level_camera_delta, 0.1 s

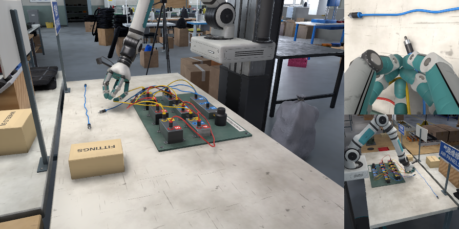R -266 371 1080, -37 77 -52, 44 64 63, 15, tips 0 -10 146, 10 -1 146, 0 8 144, -18 23 145, -11 -2 146. Base. Camera 437, 0 39 92, 100 0 0

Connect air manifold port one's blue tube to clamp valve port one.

R505492509500499500532t500477501i521491500m518520503r497506501l480492500 B500500500
